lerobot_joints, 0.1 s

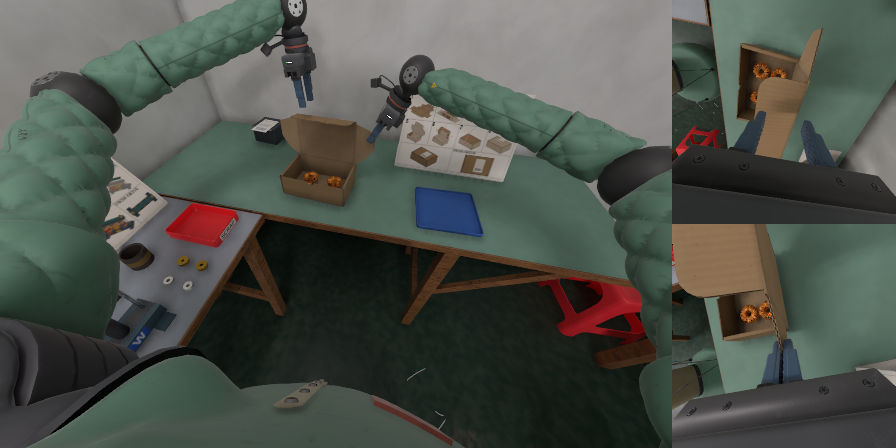R joints 85 27 -79 89 -82 74 -24, 854 58 184, 1 47 -88, 100 -9 -4, 2. L joints 94 46 -79 90 98 -100 -50, 853 273 287, -2 -11 -99, 100 -8 -1, 50. Torso joints 592. Base. Camera 143 17 549, 65 15 -75, 22 -98 0
{"right_j1.pos": 85.2, "right_j2.pos": 26.8, "right_j3.pos": -79.2, "right_j4.pos": 88.7, "right_j5.pos": -81.8, "right_j6.pos": 73.7, "right_j7.pos": -24.3, "right_grip.pos": 2, "left_j1.pos": 94.4, "left_j2.pos": 46.1, "left_j3.pos": -79.0, "left_j4.pos": 89.6, "left_j5.pos": 98.1, "left_j6.pos": -99.9, "left_j7.pos": -49.6, "left_grip.pos": 45, "t1.pos": 592.2, "forward.pos": 0.0, "left.pos": 0.0, "turn_left.pos": 0.0}

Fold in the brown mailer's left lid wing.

{"right_j1.pos": 85.0, "right_j2.pos": 26.8, "right_j3.pos": -79.1, "right_j4.pos": 88.7, "right_j5.pos": -81.7, "right_j6.pos": 73.5, "right_j7.pos": -24.4, "right_grip.pos": 0, "left_j1.pos": 92.0, "left_j2.pos": 49.9, "left_j3.pos": -76.5, "left_j4.pos": 85.7, "left_j5.pos": 102.5, "left_j6.pos": -97.4, "left_j7.pos": -56.0, "left_grip.pos": 45, "t1.pos": 594.3, "forward.pos": 0.1, "left.pos": 0.0, "turn_left.pos": 0.0}
